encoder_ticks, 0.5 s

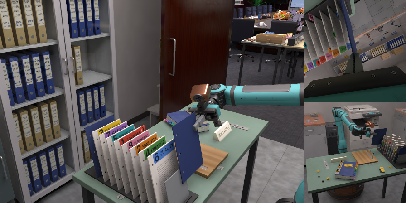R joints -21 -21 123 76 84 -86, 343 341 235, -29 92 -25, -94 -23 25, 3. Base. Camera -248 1011 695, 72 -58 -38, -62 -78 0
1806,1805,3450,2918,2998,1069,3,0,0,2048

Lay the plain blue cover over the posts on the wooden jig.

1970,1841,3394,2874,3178,1176,0,0,0,2048
